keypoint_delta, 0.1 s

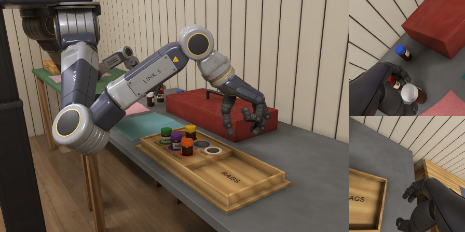R 149 271 703, 0 100 0, 98 0 18, 42, tips 15 18 124, 24 76 125, 6 76 125, -10 40 66, -21 39 60. L -138 408 1606, 0 100 0, -95 0 -32, 46, tips 15 -16 124, 24 -77 126, 6 -77 125, -10 -40 66, -22 -39 60. Base. Camera 474, -1 32 95, 100 4 0

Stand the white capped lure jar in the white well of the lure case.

R500500500t500500500m500500500r500500500l499500499 L500500500505500501495499498t500495500i500505500m500504500r500500499l500500500 B500500500
